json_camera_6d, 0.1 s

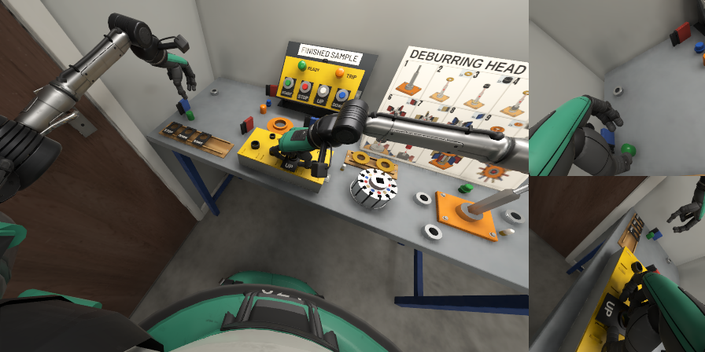R 79 -40 520, 12 43 90, -89 -35 28, 24, tips 16 20 107, 16 74 107, 6 43 66, -10 40 59, -21 40 54. L -265 -294 610, 1 57 82, -15 81 -57, 40, tips 15 -19 124, 24 -74 125, 6 -74 125, -10 -40 66, -21 -39 60. Base. Head 9 49. Camera 463, -2 -57 -82
{"right": {"position": [0.079, -0.040, 0.520], "rotation": [-0.438, 0.833, -0.339, -0.892, -0.353, 0.283], "gripper": 0.024, "thumb": [0.016, 0.020, 0.107], "index": [0.016, 0.074, 0.107], "middle": [0.006, 0.043, 0.066], "ring": [-0.010, 0.040, 0.059], "little": [-0.021, 0.040, 0.054]}, "left": {"position": [-0.265, -0.294, 0.610], "rotation": [0.989, 0.114, -0.090, -0.145, 0.811, -0.567], "gripper": 0.040, "thumb": [0.015, -0.019, 0.124], "index": [0.024, -0.074, 0.125], "middle": [0.006, -0.074, 0.125], "ring": [-0.010, -0.040, 0.066], "little": [-0.021, -0.039, 0.060]}, "base": [0.000, 0.000, 0.000], "head": [0.149, 0.859]}

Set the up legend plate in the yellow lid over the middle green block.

{"right": {"position": [0.079, -0.042, 0.521], "rotation": [-0.426, 0.818, -0.386, -0.900, -0.338, 0.277], "gripper": 0.009, "thumb": [0.016, 0.024, 0.105], "index": [0.017, 0.069, 0.106], "middle": [0.006, 0.043, 0.063], "ring": [-0.010, 0.041, 0.057], "little": [-0.021, 0.041, 0.052]}, "left": {"position": [-0.265, -0.294, 0.610], "rotation": [0.989, 0.114, -0.090, -0.145, 0.811, -0.567], "gripper": 0.039, "thumb": [0.015, -0.019, 0.124], "index": [0.023, -0.074, 0.125], "middle": [0.006, -0.074, 0.125], "ring": [-0.010, -0.040, 0.066], "little": [-0.021, -0.039, 0.060]}, "base": [0.000, 0.000, 0.000], "head": [0.148, 0.857]}
